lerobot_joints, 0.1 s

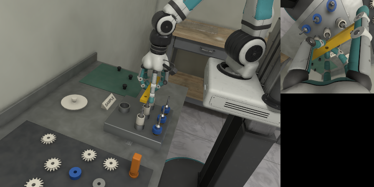R joints -27 4 137 0 39 31, 371 159 211, 0 0 -100, 100 -6 0, 24, tips 0 -20 146, 100 -32 140, 12 16 146, -12 16 145, -89 -29 145. Torso joints 734. Base. Camera 274 879 638, 15 -82 -54, -95 -27 15
{"j1.pos": -26.9, "j2.pos": 3.9, "j3.pos": 136.8, "j4.pos": 0.0, "j5.pos": 39.4, "j6.pos": 30.7, "grip.pos": 15, "thumb_x.pos": 0.0, "thumb_y.pos": -19.9, "thumb_z.pos": 146.4, "index_x.pos": 99.7, "index_y.pos": -32.4, "index_z.pos": 140.2, "middle_x.pos": 12.0, "middle_y.pos": 15.8, "middle_z.pos": 145.8, "ring_x.pos": -11.7, "ring_y.pos": 16.1, "ring_z.pos": 145.0, "little_x.pos": -89.1, "little_y.pos": -28.6, "little_z.pos": 144.9, "t1.pos": 734.4, "forward.pos": 0.0, "left.pos": 0.0, "turn_left.pos": 0.0}

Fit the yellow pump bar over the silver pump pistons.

{"j1.pos": -26.5, "j2.pos": 5.0, "j3.pos": 136.6, "j4.pos": 1.0, "j5.pos": 38.8, "j6.pos": 29.9, "grip.pos": 6, "thumb_x.pos": 0.0, "thumb_y.pos": 1.4, "thumb_z.pos": 133.7, "index_x.pos": 99.5, "index_y.pos": -32.3, "index_z.pos": 140.6, "middle_x.pos": 6.7, "middle_y.pos": -2.5, "middle_z.pos": 135.9, "ring_x.pos": -7.6, "ring_y.pos": 0.8, "ring_z.pos": 136.4, "little_x.pos": -89.2, "little_y.pos": -28.6, "little_z.pos": 144.9, "t1.pos": 734.4, "forward.pos": 0.1, "left.pos": 0.0, "turn_left.pos": 0.0}
